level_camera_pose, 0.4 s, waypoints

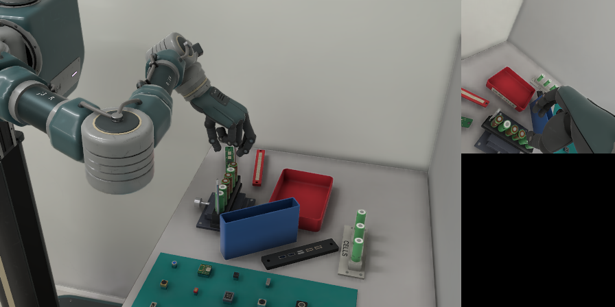R -1 592 956, 2 100 1, 97 -2 -23, 33, tips 15 23 124, 24 71 126, 7 71 126, -10 40 66, -21 39 59. Base. Camera 1568, 0 54 84, 100 0 0
R500648489502600501597498477033t500500500i500500500m500500500r500500500l500500500 B500500500

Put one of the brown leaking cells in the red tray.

R496649480502600500597498475033
